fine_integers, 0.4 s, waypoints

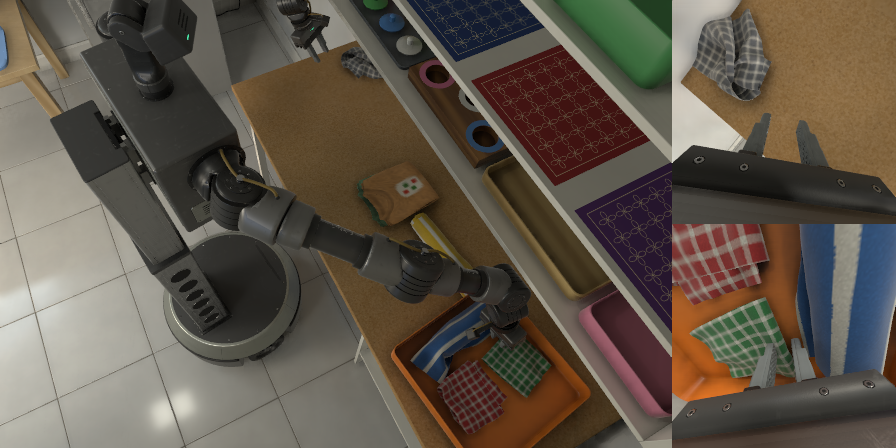R 490 -769 873, 11 -22 -97, 2 98 -22, 22. L 626 266 935, 28 -31 -91, -93 -32 -18, 37. Base. Camera -63 -752 2175, 27 35 -90, 82 -57 2
48970,-76872,87335,74,30131,-3329,2195,62589,26607,93548,24027,-17750,6412,3685,0,0,0

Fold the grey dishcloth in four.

44603,-75305,95569,-851,28055,-4803,2195,62675,26650,93521,24045,-17670,6444,3685,0,0,-1
